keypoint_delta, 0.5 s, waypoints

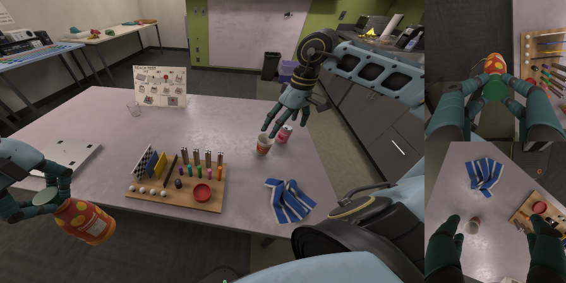R 234 310 386, 0 100 0, -90 0 -43, 112, tips 19 -66 131, 19 66 131, -19 66 131, -19 -66 131. L -308 278 128, 0 100 -1, 28 1 96, 16, tips 19 16 130, 19 -16 130, -19 -13 130, -19 12 130. Base. Camera 1425, 0 70 71, 100 0 0

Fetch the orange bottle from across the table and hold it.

R500500500 L500498500496501485505501515t499475487i504537475m505527484r505471483 B514517494
